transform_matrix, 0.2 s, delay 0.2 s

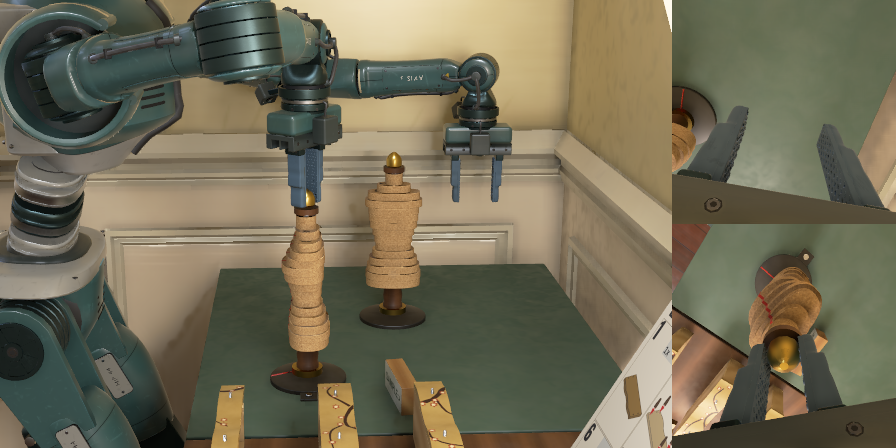R 345 -143 273, 0 0 -100, 61 79 0, 24. L 639 211 181, 0 0 -100, 100 -3 0, 55. Base. Camera 330 -1601 644, 4 96 -27, 100 -4 0
right matrix: -0.791 0.611 0.004 0.345 0.611 0.791 0.002 -0.143 -0.002 0.004 -1.000 0.273; gripper: 0.024
left matrix: 0.028 1.000 -0.002 0.639 1.000 -0.028 -0.001 0.211 -0.001 -0.002 -1.000 0.181; gripper: 0.055
base: 0.000 0.000 0.000

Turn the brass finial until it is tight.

right matrix: 0.076 0.997 0.003 0.345 0.997 -0.076 -0.002 -0.143 -0.002 0.004 -1.000 0.273; gripper: 0.017
left matrix: 0.028 1.000 -0.004 0.639 1.000 -0.028 -0.001 0.211 -0.001 -0.004 -1.000 0.181
